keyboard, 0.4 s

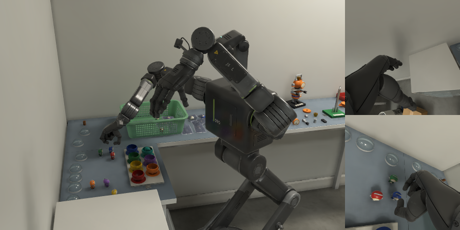R -306 902 1578, 0 100 -1, -98 1 19, 12, tips 18 28 107, 17 66 107, 6 44 74, -10 40 66, -21 39 60. L -6 436 990, 0 100 0, 84 0 54, 96, tips 15 12 123, 21 -106 124, 4 -106 125, -13 -107 122, -28 -104 102. Base. Camera 952, 0 42 91, 100 0 0

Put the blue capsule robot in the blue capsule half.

R> a3 f4 w1 q3 x1
